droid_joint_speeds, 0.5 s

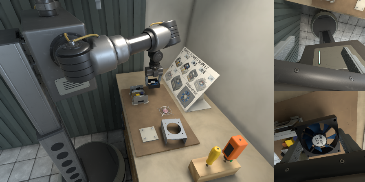R joints 94 -1 -122 77 -60 11 -80, 551 -40 107, 0 0 -100, 94 -34 0, 79. L joints 169 14 -106 115 -46 69 -170, 270 60 592, 0 0 -100, -35 -94 0, 110. Torso joints 826. Base. Camera 1 -700 703, 42 66 -62, 85 -53 1

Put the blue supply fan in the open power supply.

[-0.02, 0.06, 0.13, 0.65, -0.08, -0.34, 0.49, 0.33, 0.00, 0.00, 0.00, 0.00, 0.00, 0.00, 0.00, 0.00, 0.000, 0.000, 0.000, 0.000]
